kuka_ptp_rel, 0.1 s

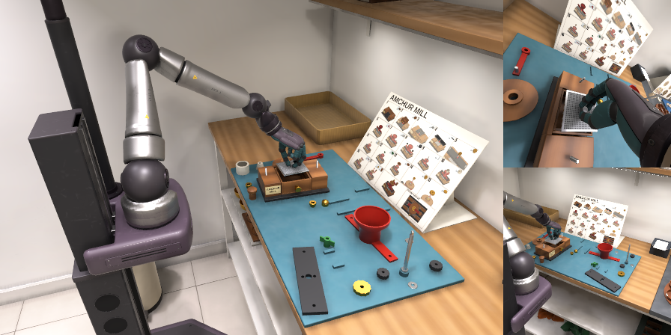R joints -78 43 -66 110 27 24 29, 518 158 111, 0 0 -100, 92 -39 0, 6, tips 15 34 124, 24 54 126, 7 56 126, -10 42 56, -22 42 51. Torso joints 687. Base. Camera 113 -861 748, 22 83 -51, 96 -28 -5

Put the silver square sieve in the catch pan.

GRIP(0.0)
